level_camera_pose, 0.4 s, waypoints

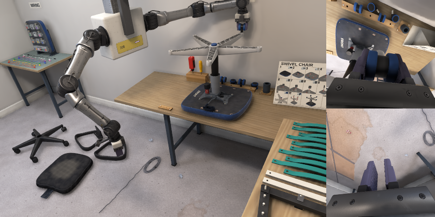R -388 928 1090, -1 100 1, -37 -1 93, 18. L 503 509 1810, 0 100 0, 91 0 -41, 46. Base. Camera 1640, -7 52 85, 99 14 0
R403732523499600501463499593018 L626627702500600500591500459046 B500500500

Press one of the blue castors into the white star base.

L626627702500600500591500459064
